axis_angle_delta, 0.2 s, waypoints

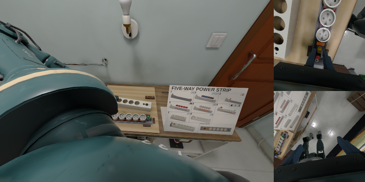R 367 -196 438, 0 0 -100, 0 -100 0, 110. L 159 431 80, 1 0 -100, -73 -69 0, 23. Base. Head 47 45. Camera 85 60 602, 48 52 -70, 73 -68 0

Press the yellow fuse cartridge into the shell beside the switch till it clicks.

right position: 0.0 0.0 0.0
left position: 0.1 -0.1 0.3; rotation: 0.63 0.65 -0.42 0.3
base: 0.0 0.0 0.0
